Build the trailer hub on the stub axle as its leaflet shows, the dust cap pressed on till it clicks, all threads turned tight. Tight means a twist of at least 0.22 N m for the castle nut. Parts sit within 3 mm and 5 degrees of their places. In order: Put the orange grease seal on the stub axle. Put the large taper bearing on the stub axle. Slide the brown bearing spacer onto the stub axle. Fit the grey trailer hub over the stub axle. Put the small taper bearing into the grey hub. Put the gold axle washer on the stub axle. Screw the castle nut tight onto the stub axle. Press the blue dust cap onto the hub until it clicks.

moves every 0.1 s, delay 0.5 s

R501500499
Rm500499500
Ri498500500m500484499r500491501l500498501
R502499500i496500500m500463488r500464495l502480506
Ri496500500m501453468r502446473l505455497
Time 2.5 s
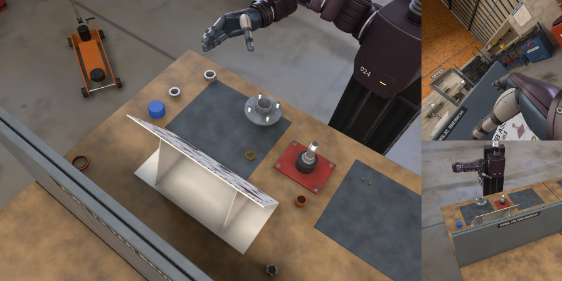C557 R510628393477509403403504523081t513490603i518589604m503590605r489590602l476588586e536644492

Ri497500500m502464463r502456456l506448473
Rm501484473l503468461
Rr501497481l502489470
Rm500499494l500500486
Rr500501496l501500495
R501497499
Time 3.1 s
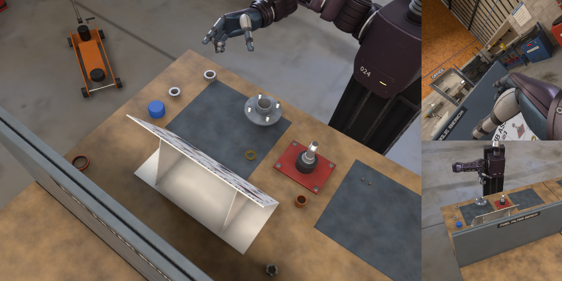C557 R510628393477509403403504523065t513490603i514589604m504545584r490543588l479554589e536644492

R501490499r500500498e500491501
R501480499r500500499e500481501
R502474499e500475501
R502475499e500475501
R502478499e500478502
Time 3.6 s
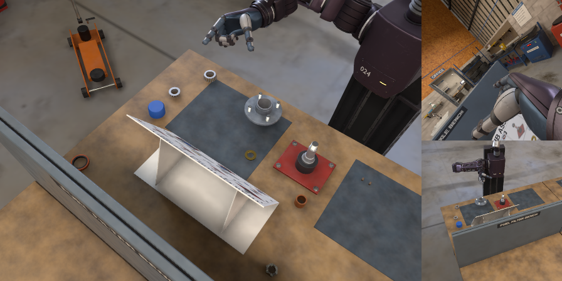C557 R510628393477509403403504523060t513489603i513589604m505536563r492534557l482532551e536644492

R501487500e501485502
R501495500e501494502
Re500501501
hold
hold
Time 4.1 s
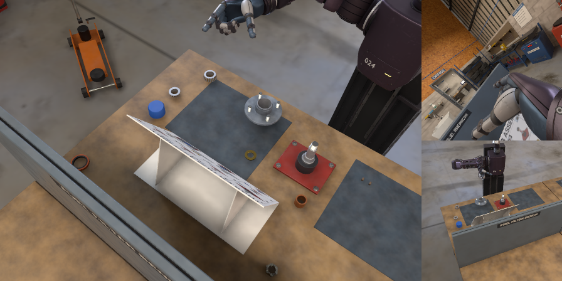C557 R510618393477509403403504523060t513489603i513589604m505536563r492534556l482533550e535635492

hold
hold
B501495504
B503487510
B505479517
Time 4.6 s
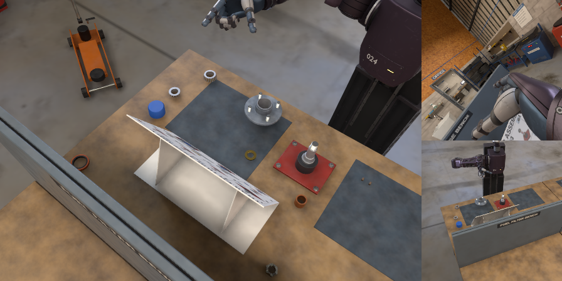C557 R510616393477509403403504523060t513489603i513589604m505536563r492534556l482533550e535632492

B506471524
B508463530
B510456536
B512450540
B513446544
B514443547
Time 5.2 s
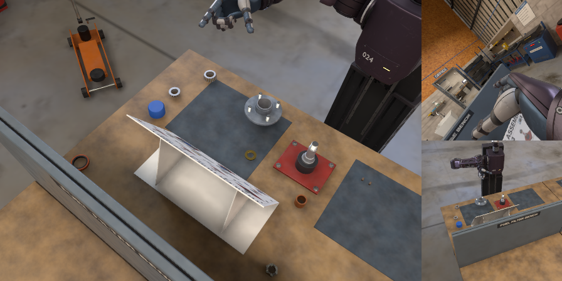C557 R507615392481509402402504520060t513489603i513589604m505536563r492534556l482533550e531632493

B515441548
B515440549
B515439550
B515442548
B514445544
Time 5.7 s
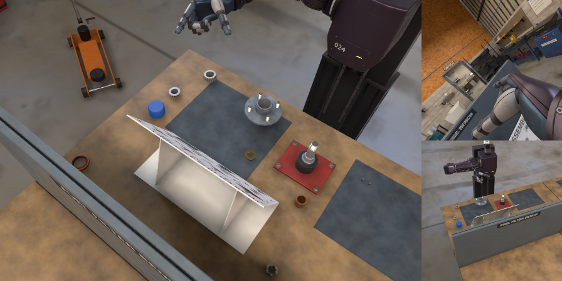C557 R495616389494509401400504506060t513489603i513589604m505536563r492534556l482533550e506632491

B512449541
B510454538
B509460533
B508467527
B506475520
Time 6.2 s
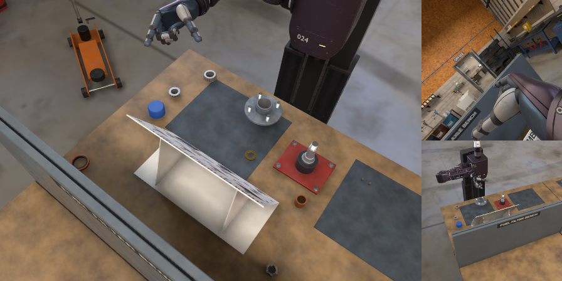C557 R480616381512509401401504489060t513489603i513589604m505536563r492534556l482533550e474632484

B504484514
B501492507
hold
hold
hold
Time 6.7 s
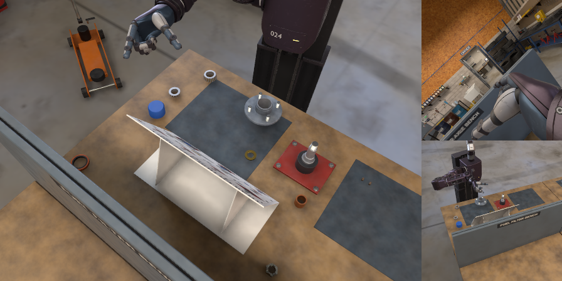C557 R472616374524509403403504477060t513489603i513589604m505536563r492534556l482533550e451631475

hold
R500500500
R502500500500500499500
R504502499501499497500
R505505497502497494500
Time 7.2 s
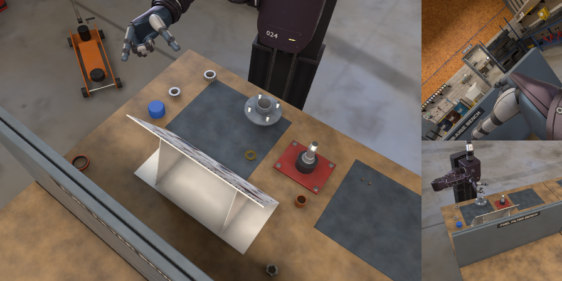C557 R472615373525509404403504475060t513489603i513589604m505536563r492534556l482533550e447631473

R506508495502495489500
R507511493503494484500e500499501
R510513492504492478500e500498502
R513514492505491474500e500498502
R515515492505491469500e500500501
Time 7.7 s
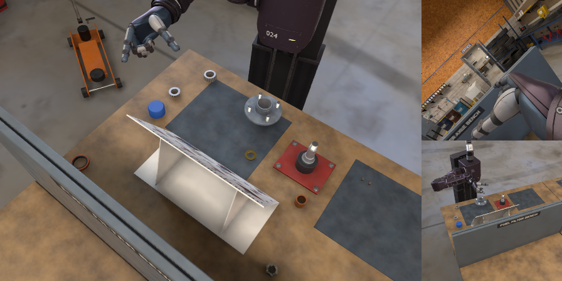C557 R472616373526509404404507474060t513489603i513589604m505536563r492534556l482533550e447632473

R516513493505492463500e500499501
R517510493505492457500e500500500
R516506493506492453500e500499500
R515502493506493447500e500499501
R511495492505496443500e500499501
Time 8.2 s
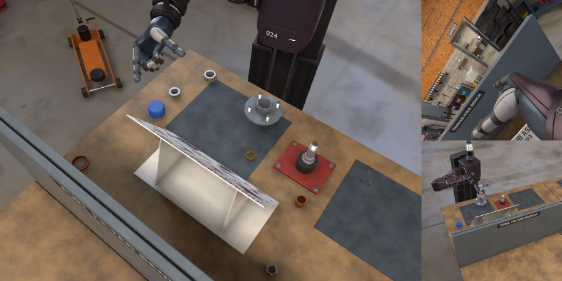C557 R476622370540504408415539465060t513489603i513589604m505536563r492534556l482533550e447631473

R507489492505498439500e500500500
R499482491505500435500e500500500
R490477490504503431500e500499500
R479474489503506429500e500500500
R468473488502508427500e500499500
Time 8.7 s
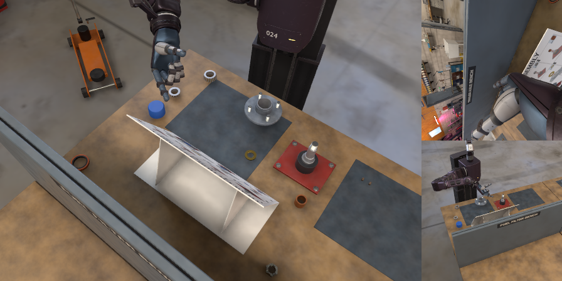C557 R483625366543477413473589463060t513489603i513589604m505536563r492534556l482533550e447631472

R456475488501510425500e500500500
R445479489499512424500e500499500
R436486492497514424500e500500501
R427495496495518424500e500500500
R422505501493520424500e501498500
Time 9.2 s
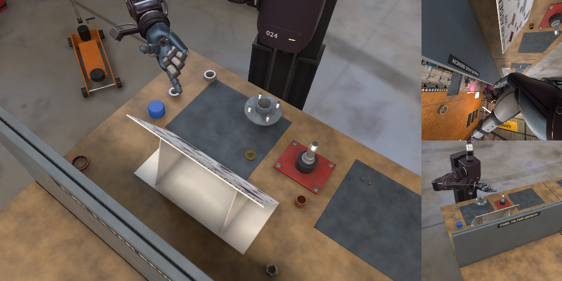C557 R477614361497456410568565467060t513489603i513589604m505536563r492534556l482533550e448630471

R423515507492522428500
R426523513490524431500
R431532519490526435500e500499499
R439538523489528439500e501497500
R449541527490529444500e501496499
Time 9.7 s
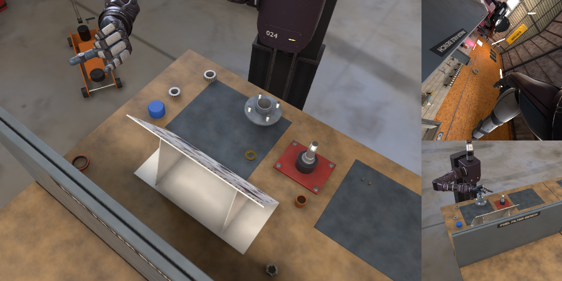C557 R445609357441497419574457448060t513489603i513589604m505536563r492534556l482533550e448629471

R459544529490529447500e501497499
R469544531491529452500e500499499
R478542530492528458500e500500498
R485539530494527462500e500500498
R491535528495525466500e501498499
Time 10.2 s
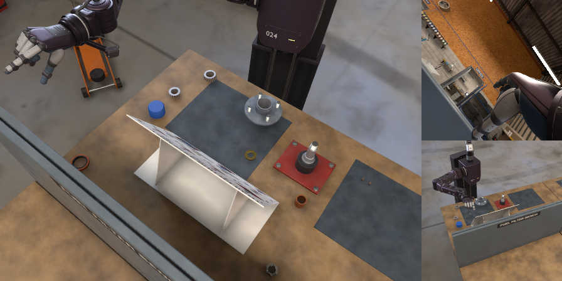C557 R410625366442555441472418451060t513489603i513589604m505536563r492534556l482533550e448628471

R497530525496522470500e501496499
R501524521498519476500
R503519517499516480500
R504515514499513484500
R504511510499510488500
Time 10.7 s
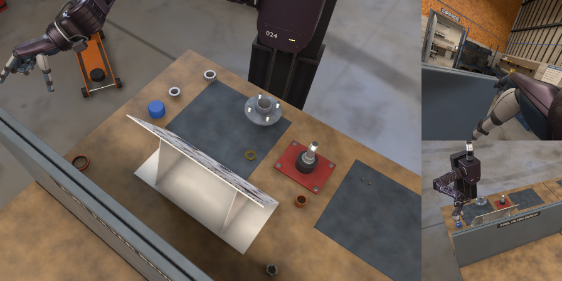C557 R398646381470582452409460490060t513489603i513589604m505536563r492534556l482533550e448628470

R503506507500506493500
hold
R502500501
hold
hold
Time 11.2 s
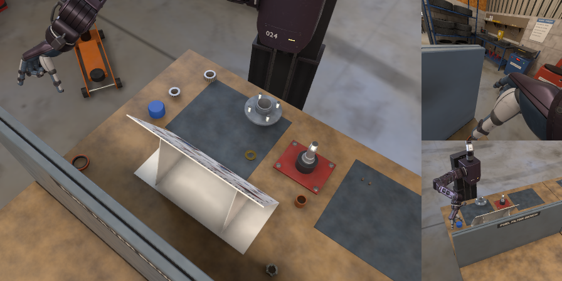C557 R398657390488588454402496518060t513489603i513589604m505536563r492534556l482533550e448628470

hold
hold
hold
R503498501
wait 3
R502504500t500502501i500498501
R502511500t500505501i500496501e499502501
R501526500e498506502
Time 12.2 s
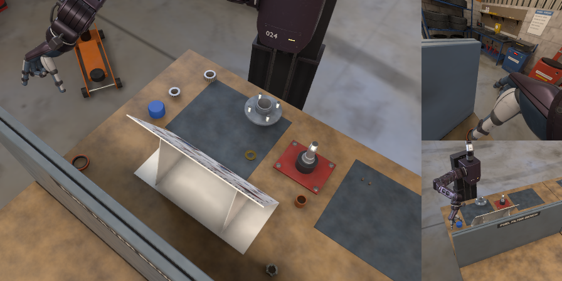C557 R399658391490589455402500522060t513489603i513589604m505536563r492534556l482533550e448628470

R501539501t500505501i500495501
R501549501i500497500
R501552500i500499499
R502554500i500502499
R502554500t500501500i500503498
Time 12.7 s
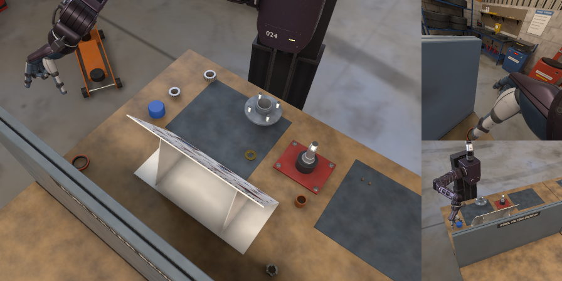C557 R399661391490589455402500522056t513492604i513585605m505536563r492534556l482533550e448628470

R502555501t500502499i500504498
R501554501t500502499i500507498
R501554501t500509501i500496500m500500499r500500499l500500499
R501553500t499500500i500503498l500501500
R502554500t500499500
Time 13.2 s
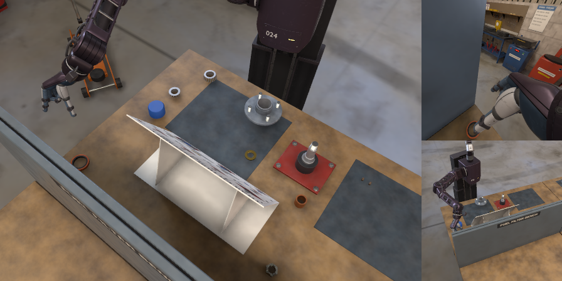C557 R399685391490589455402500522048t513496605i513577607m505536563r492534556l482533550e446636470

R502550501t500496499
R502540501i499505498
R501526501i499504498l500499500e503512488
R502512500
Rt500510501i500498500
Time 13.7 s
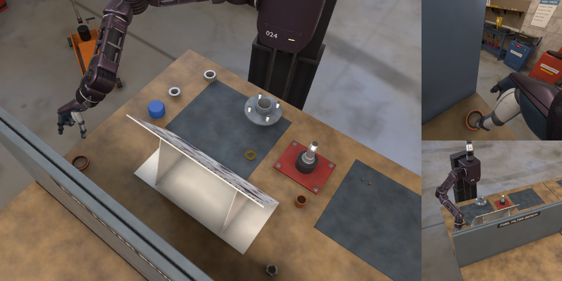C557 R399712391490589455402500522041t513501605i513575608m505536562r492534555l482533550e446647466

Rt501526500i501482501m501500498r500500498l500500498
R501499501t500498500i500505498m500501500r500500501l500501500
Ri500511497r500500501
Rt499500499i499498497l500500501
Rt500500499i500501497m500500501
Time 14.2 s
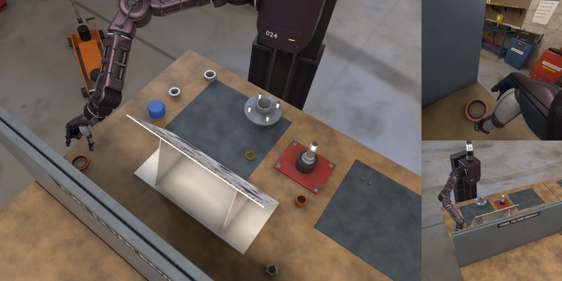C557 R399727391490589455402500522045t513499604i513577607m505536562r492534555l482533550e448655461

Rt500495500i500507498
Ri500513499
Rt500493500
hold
R500503498
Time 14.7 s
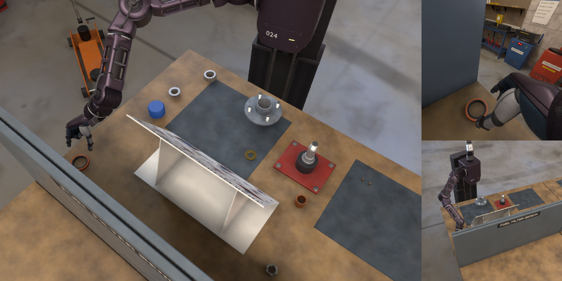C557 R399727391490589455402500522034t512506605i512569607m505537562r492534556l482533550e448655461

R498510495
R496518491
R494524489500501500500
R495525489
R496522491
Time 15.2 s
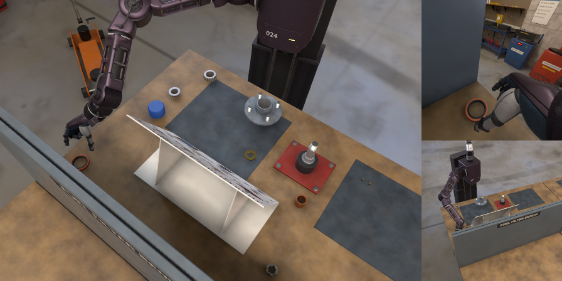C557 R399727391490589455402500522047t513498605i512580606m505537563r492534556l482533550e448655461

R498518495
R499516498
R500512500
R501506500
Rt500505501i500495501m500500499
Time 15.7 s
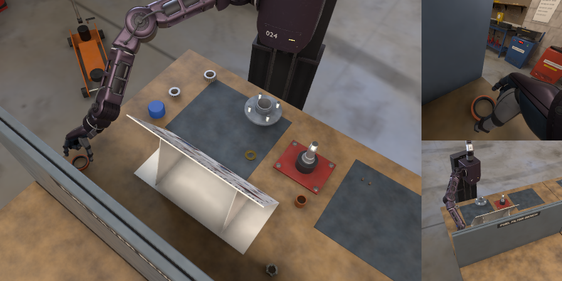C557 R396737386490589455403501522048t513498605i512580606m505537563r492534556l482533550e452662452

Rt499513501i500488501m500500497r500500498l501500498
Rt499520501i500480501
Rt499520500i500480500m500500497r500500497
R502503500t498512500i499488500m500500497l501500498
R502502500t498502500i499496500r500500498
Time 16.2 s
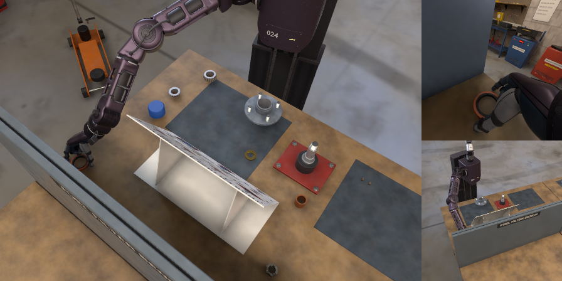C557 R395742385490588454403500523048t514498605i513580606m505537563r492534556l482533550e455669448

Rt497496499i499502499m500500497r500500498l500500498
R502502500r500500498l500500498
Rt498499499i499500499r500501498
Rt499502500i500498500r500501499l500501499
Rt498503500i499496500m500500501l500501500
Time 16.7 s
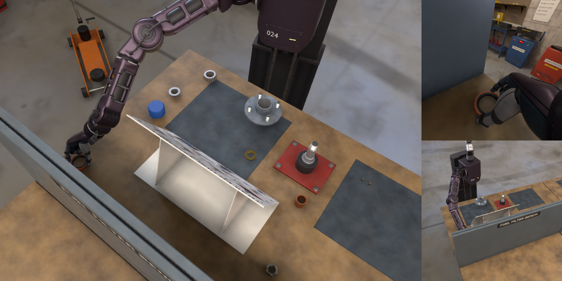C557 R395742385489588454403500523035t515507606i514573607m505537558r492533553l483533548e455669448

hold
hold
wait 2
R502498501
R502494501
R501486501
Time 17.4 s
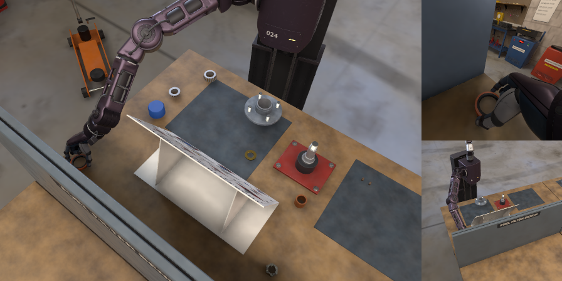C557 R395742385490588455403500523037t514505605i513573606m505537557r492534550l482534546e455668448

R501475501t501503500r500501501e491481508
R503460500e488471512
R505447501e486464517
R508439500e488461522
R511438501
R516438500
R521440500500499500500
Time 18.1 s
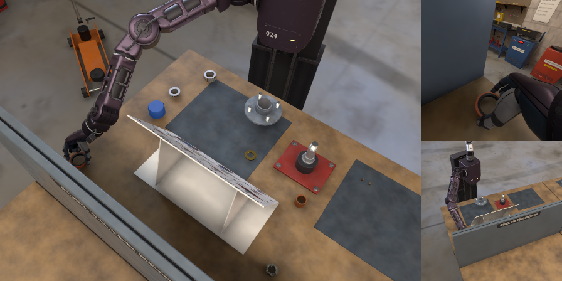C557 R395737385490589455403500523036t513506605i512572606m505537557r492534550l482534546e453664450

R527442499500493500500
R532445499500487500500e496477524
R539450499500482500500e497480526
R545456498500481500500e499483524
R552463498500480500500
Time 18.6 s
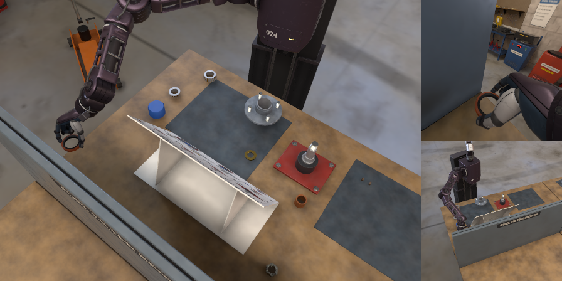C557 R399710385489588455403500523036t514506605i512572606m505537557r492535551l482534546e448648460

R555470497501480499500
R558473497501480499500
R559475497500480499500
R558477497500481500500e501491505
R555479497500482500500e502488501
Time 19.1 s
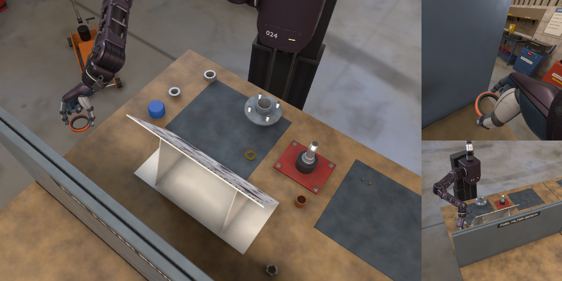C557 R415685384498588453400499503036t514506605i512572606m505537557r492535551l482534546e446637471

R544483497500485500500
R531488498500489499500
R516494499
hold
R502499500t499503500i501497500
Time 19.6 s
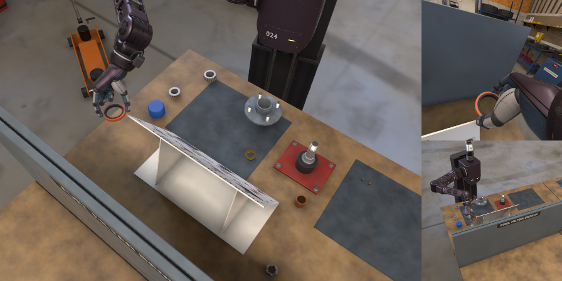C557 R442673383513588455404500471036t514506605i512572606m505537557r492535551l482534546e446634477

hold
hold
B499502500
B497507500
B494515500
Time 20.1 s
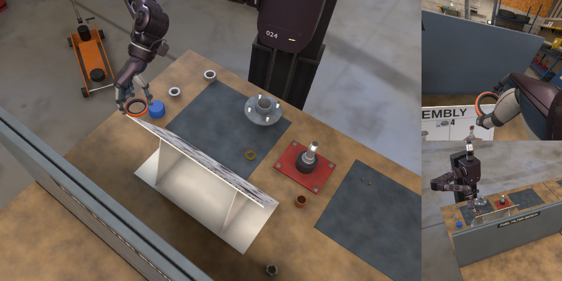C557 R455668382520589458410500457036t514506605i512572606m505537557r492535551l482534546e447631476

Rt501504500i500496500 B490524500
B486532499
B483539499
B480545499
B478552500
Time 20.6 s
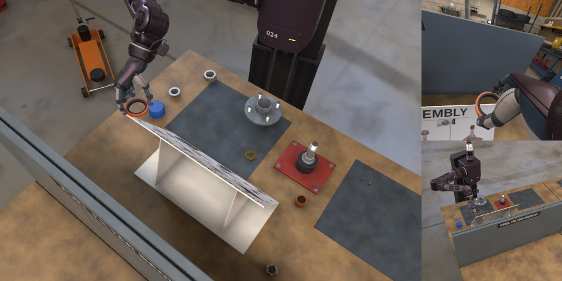C557 R455668382520588458410500457036t513506605i513572606m505537557r492535551l482534546e448631476

B476556499
B474561499
B472565499
B472567499
B472567499
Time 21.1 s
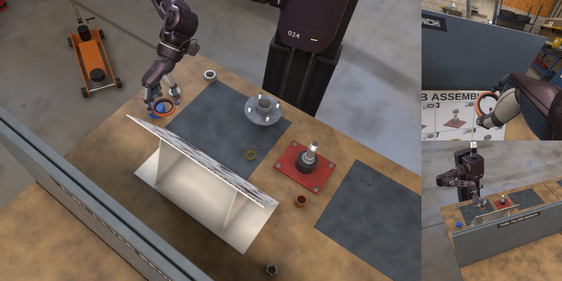C557 R474668383520588458410500457036t513506605i513572606m505537557r492535551l482534546e467630476

B471568499
B471566499
B472565499
B474562499
B476558499
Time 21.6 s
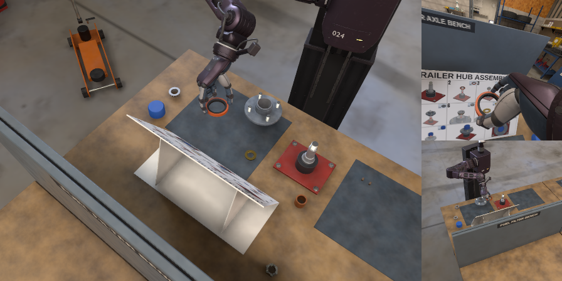C557 R509668383520589458409500458036t513506605i513572606m505537557r492535551l482534546e501630477

B478552499
B480547499
B482540500
B485533500
B489526500
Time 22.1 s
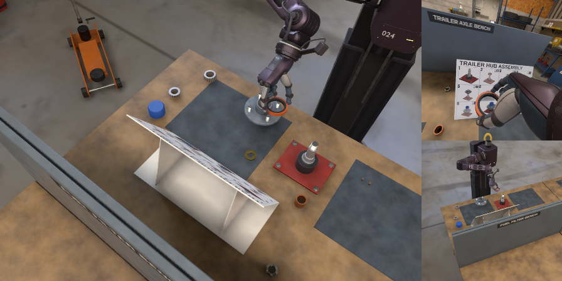C557 R546668384520588458409500458036t513506605i513572606m505537557r492535551l482534546e538631477

B493518499
B496509500
hold
hold
hold
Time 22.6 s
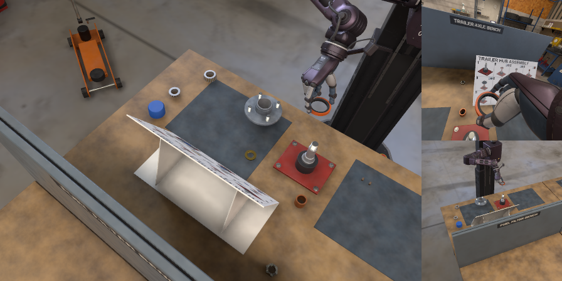C557 R571667384520588458409500458036t513506605i513572606m505537557r492535551l482534546e563631478

Rt502504500
hold
hold
hold
R501501500
